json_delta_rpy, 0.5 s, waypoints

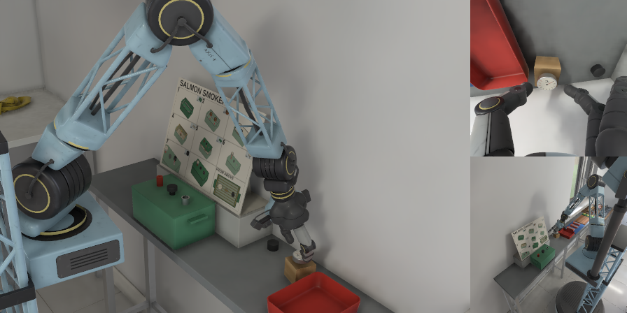R 617 -191 107, 33 0 -94, 11 99 4, 60, tips 0 -43 175, 30 122 159, 0 41 178, -30 123 159. Camera -201 -1145 929, 49 76 -42, 85 -53 3

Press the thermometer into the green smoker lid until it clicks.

{"arm": {"position": {"x": 2.0, "y": 0.3, "z": 0.5}, "rotation": {"roll": -0.3, "pitch": 0.0, "yaw": -0.2}, "grip": 0.40, "thumb": {"thumb_x": 0.0, "thumb_y": -0.4, "thumb_z": 0.0}, "index": {"index_x": 0.0, "index_y": 2.6, "index_z": -2.4}, "middle": {"middle_x": 0.0, "middle_y": 0.6, "middle_z": -0.1}, "ring": {"ring_x": 0.0, "ring_y": 2.5, "ring_z": -2.5}}}
